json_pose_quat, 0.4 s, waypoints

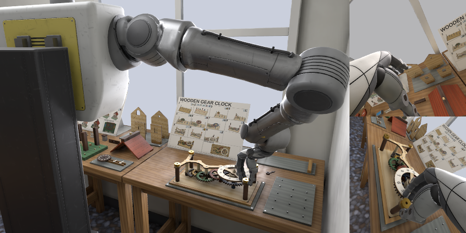R 355 -471 95, 0 0 -100, 77 64 0, 28, tips 15 28 135, 25 72 135, 7 73 135, -11 43 71. L 649 201 370, 0 0 -100, -100 0 0, 104, tips 9 10 133, 25 -112 135, 6 -113 135, -11 -113 131. Base. Camera -565 -524 607, 90 32 -29, 33 -94 -2
{"right": {"position": [0.355, -0.471, 0.095], "rotation": [0.001, -0.422, -0.907, 0.000], "gripper": 0.028, "thumb": [0.015, 0.028, 0.135], "index": [0.025, 0.072, 0.135], "middle": [0.007, 0.073, 0.135], "ring": [-0.011, 0.043, 0.071]}, "left": {"position": [0.649, 0.201, 0.370], "rotation": [0.000, -0.707, 0.707, 0.001], "gripper": 0.104, "thumb": [0.009, 0.010, 0.133], "index": [0.025, -0.112, 0.135], "middle": [0.006, -0.113, 0.135], "ring": [-0.011, -0.113, 0.131]}, "base": [0.000, 0.000, 0.000]}

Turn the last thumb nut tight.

{"right": {"position": [0.356, -0.475, 0.097], "rotation": [0.004, -0.176, -0.984, 0.001], "gripper": 0.029, "index": [0.026, 0.073, 0.135], "middle": [0.007, 0.073, 0.136], "ring": [-0.011, 0.043, 0.072]}, "left": {"rotation": [-0.001, -0.707, 0.707, 0.001]}}
